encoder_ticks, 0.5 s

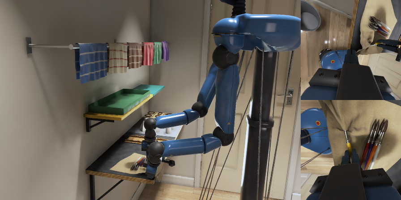R joints -36 18 68 2 -85 -66, 451 62 784, -1 3 -100, 98 20 0, 10. L joints 24 -9 96 33 -86 -24, 405 231 796, 24 -48 -84, -2 -87 49, 2. Torso joints 738. Base. Camera 106 1441 1468, 24 -95 -22, -97 -25 2
1639,2250,2823,2068,1080,1299,10,2326,1949,3138,2421,1065,1778,2,738,0,0,2048

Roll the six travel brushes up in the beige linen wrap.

1639,2250,2823,2068,1079,1299,0,2285,1905,3180,2394,1100,1807,0,738,0,0,2048
